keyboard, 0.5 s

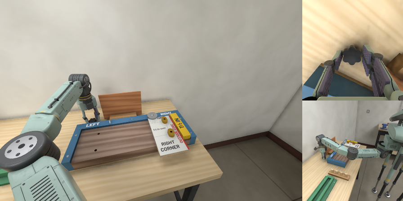R -349 463 546, 0 100 0, 69 0 72, 46. Base. Camera 493, 0 52 86, 100 0 0

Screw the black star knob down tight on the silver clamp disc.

> x17
